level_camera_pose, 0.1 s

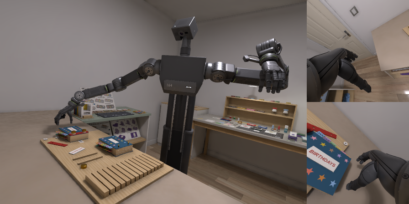R -562 321 1038, 2 100 0, -69 1 -72, 70, tips 12 -2 105, 20 80 105, 5 81 106, -8 34 55, -18 33 50. L 428 -19 610, 0 100 0, 29 0 96, 81, tips 13 10 103, 18 -89 104, 3 -90 105, -11 -90 102, -24 -88 86. Base. Camera 400, 1 12 99, 99 -10 0
R359580510502600500431501428070t500500500i500500500m500500500r500500500l500500500 L607495403500600500529500596081t500500500i500500500m500500500r500500500l500500500 B500500500

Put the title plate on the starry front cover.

R359586510500600500431501427070
